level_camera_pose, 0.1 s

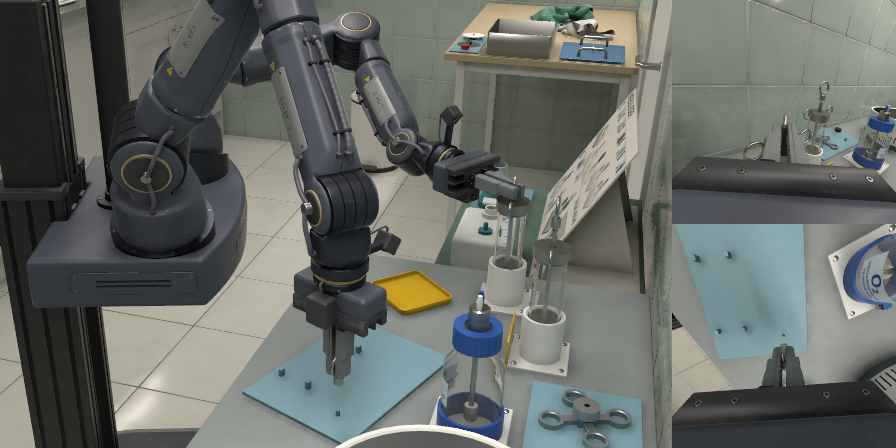R 7 601 892, -1 100 0, 78 0 -63, 4. L 277 490 1207, 64 0 -77, -77 0 -64, 7. Base. Camera 1486, 0 41 91, 100 -1 0
R502650473499600500578500437004 L569623552564500423423500436007 B500500500

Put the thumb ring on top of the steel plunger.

R503650474500600500579500439000 L569622552564500423423500436000
